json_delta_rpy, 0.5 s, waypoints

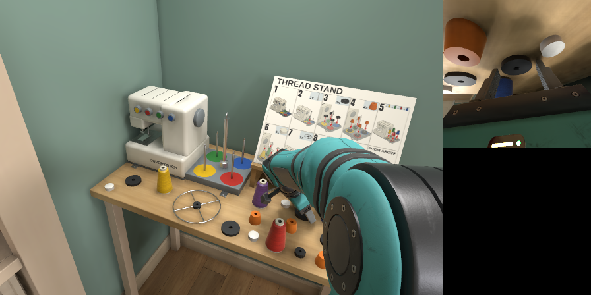R 159 -583 17, -38 -36 -85, 69 -72 0, 69. Base. Camera 164 133 632, 32 -80 -51, -92 -39 4

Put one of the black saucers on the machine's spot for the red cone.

{"arm": {"position": {"x": 0.1, "y": -0.5, "z": -1.1}, "rotation": {"roll": -0.1, "pitch": 0.2, "yaw": 0.3}, "grip": 0.45}, "base": {"forward": 0.2, "left": 0.0, "turn_left": 0.0}}
